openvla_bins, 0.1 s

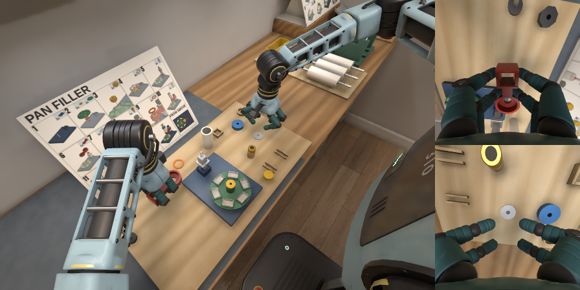R 151 -70 734, 3 61 79, -83 -43 36, 31, tips 19 -24 109, 19 23 109, -19 23 109, -19 -23 109. L -150 122 557, 3 61 79, -82 -43 37, 26, tips 18 21 130, 19 -21 130, -19 -14 131, -19 14 130. Base. Camera 608, -3 -61 -79

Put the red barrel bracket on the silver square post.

128 128 128 128 128 128 72 128 128 128 128 128 128 128 128 128 128 128 128 133 120 124 129 142 147 26 128 128 128 128 128 128 128 128 128 128 128 128 128 128 128
